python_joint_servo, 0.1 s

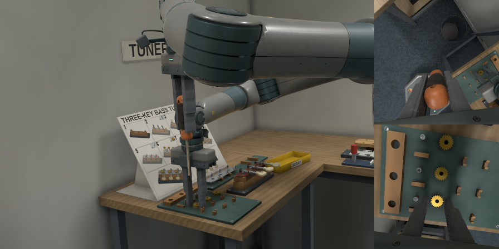R joints 74 -5 -92 69 -104 84 -7, 597 144 21, 0 -1 -100, -99 14 0, 34. L joints 97 62 -79 118 101 -103 111, 503 350 300, -1 0 -100, 80 -59 0, 33. Torso joints 789. Base. Camera 67 1153 475, 47 -86 -19, -88 -46 -6
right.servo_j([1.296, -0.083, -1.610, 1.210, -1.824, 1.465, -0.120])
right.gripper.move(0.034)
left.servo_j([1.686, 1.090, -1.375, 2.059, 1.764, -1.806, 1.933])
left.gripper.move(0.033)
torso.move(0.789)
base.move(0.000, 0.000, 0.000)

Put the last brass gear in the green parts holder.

right.servo_j([1.303, -0.082, -1.606, 1.217, -1.819, 1.472, -0.117])
left.gripper.move(0.023)
